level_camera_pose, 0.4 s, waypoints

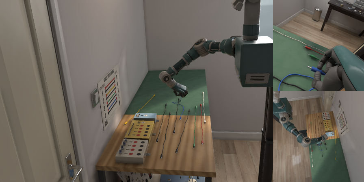R 269 747 1843, 7 94 33, 98 0 -20, 0, tips 19 35 106, 19 55 108, 6 44 65, -10 43 57, -22 41 53. Base. Camera 851, -3 34 94, 100 8 0
R567687711507594533598500480000t500500500i500500500m500500500r500500500l500500500 B500500500

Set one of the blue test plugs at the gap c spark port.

R554684693498600500592502460001t500503498i500497498
